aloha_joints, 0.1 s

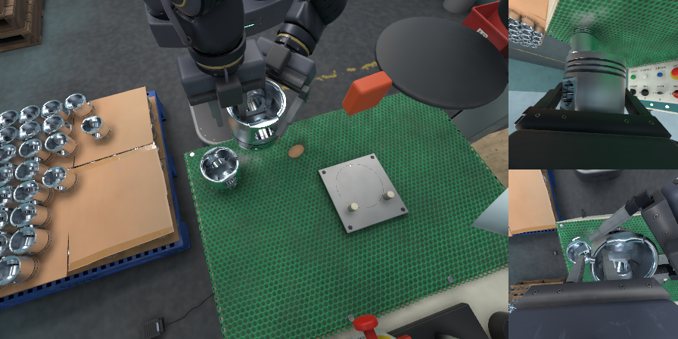R joints -5 52 25 57 -38 83 30, 600 -97 948, 0 0 -100, 0 100 0, 32. L joints 9 50 34 96 9 1 -64, 602 -53 933, 52 -69 -50, 80 60 0, 105. Torso joints 458. Camera 848 -126 1279, -38 10 -92, 30 95 -2
[0.165, 0.870, 0.596, 1.674, 0.156, 0.018, -1.110, 0.95, -0.082, 0.916, 0.431, 1.003, -0.669, 1.451, 0.523, 0.29, 0.458]

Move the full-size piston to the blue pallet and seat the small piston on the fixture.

[0.170, 0.867, 0.603, 1.677, 0.155, 0.016, -1.110, 0.86, -0.078, 0.922, 0.426, 1.017, -0.670, 1.431, 0.527, 0.29, 0.458]
